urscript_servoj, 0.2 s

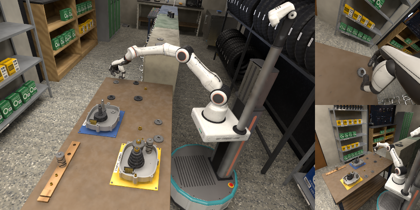R joints 38 50 59 -9 38 -11, 738 -499 50, 3 -2 -100, 80 -60 4, 20, tips 24 37 155, 24 96 156, 9 62 105, -14 57 93, -30 55 84. Torso joints 461. Base. Camera 703 1017 839, -18 -80 -57, -98 15 10
servoj([0.6623, 0.8695, 1.0230, -0.1505, 0.6559, -0.1951])
rq_move(217)
set_thumb([0.024, 0.037, 0.155])
set_index([0.024, 0.096, 0.156])
set_middle([0.009, 0.062, 0.105])
set_ring([-0.014, 0.057, 0.093])
set_little([-0.030, 0.055, 0.084])
set_torso([0.461])
set_base([0.000, 0.000, 0.0000])

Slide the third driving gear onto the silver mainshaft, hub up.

servoj([0.6617, 0.9165, 0.9807, -0.1482, 0.6491, -0.1922])
rq_move(221)
set_thumb([0.024, 0.039, 0.154])
set_index([0.024, 0.095, 0.156])
set_middle([0.009, 0.062, 0.104])
